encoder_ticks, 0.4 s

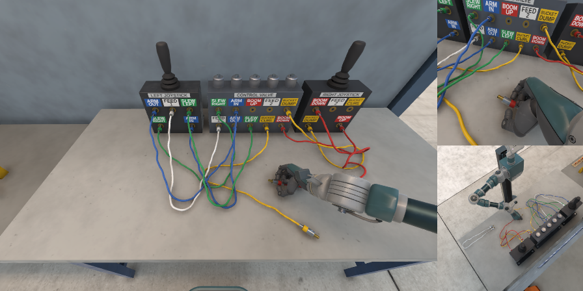R joints 98 85 -127 131 -144 32 -89, 427 -199 -3, 4 47 -88, 99 -13 -2, 12, tips 17 28 106, 17 66 107, 6 44 74, -10 40 66, -21 39 60. Torso joints 653. Base. Head 0 47. Camera 131 -5 514, 68 0 -73, 0 -100 0
3166,3011,605,3543,413,2408,1037,12,17,28,106,17,66,107,6,44,74,-10,40,66,-21,39,60,653,0,0,2048,2048,2583

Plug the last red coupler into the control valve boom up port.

3170,3012,606,3545,426,2412,1028,6,18,32,107,18,62,108,6,44,75,-10,40,66,-21,39,60,653,0,0,2048,2048,2583
